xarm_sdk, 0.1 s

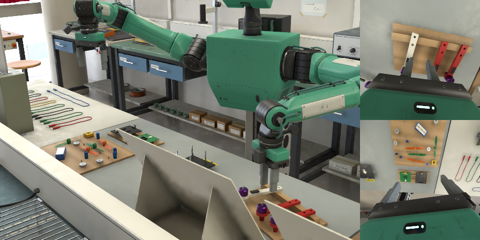R 536 -414 326, 0 0 -100, 0 -100 0, 110. L 621 345 74, 0 -1 -100, 49 87 -1, 34. Base. Camera 1688 824 680, -76 -56 -33, -58 81 -4
right.set_servo_cartesian([536.4, -413.6, 325.9, -179.9, 0.1, 0.0])
right.set_gripper_position(850)
left.set_servo_cartesian([620.8, 344.6, 74.0, -179.4, 0.4, 150.9])
left.set_gripper_position(262)
base.move(0.0, 0.0, 0.0)

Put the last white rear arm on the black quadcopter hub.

right.set_servo_cartesian([536.2, -413.6, 326.0, -179.9, 0.2, 0.0])
left.set_servo_cartesian([618.6, 342.1, 74.1, -179.3, 0.4, 150.4])
